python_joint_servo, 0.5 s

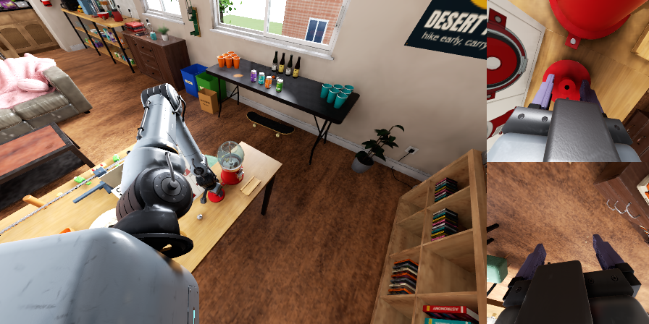R joints 31 -1 -2 69 2 -100 0, 601 -233 128, 0 0 -100, 0 -100 0, 94. L joints 45 98 -125 110 -2 -23 138, 107 572 27, 14 18 -97, 80 -60 0, 52. Torso joints 538. Base. Head 80 50. Camera 173 76 867, 11 63 -77, 98 -18 0
right.servo_j([0.538, -0.010, -0.031, 1.206, 0.040, -1.744, -0.008])
right.gripper.move(0.094)
left.servo_j([0.785, 1.712, -2.178, 1.912, -0.031, -0.407, 2.412])
left.gripper.move(0.052)
torso.move(0.538)
base.move(0.000, 0.000, 0.000)
head.move(1.395, 0.877)

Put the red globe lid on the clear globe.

left.gripper.move(0.021)
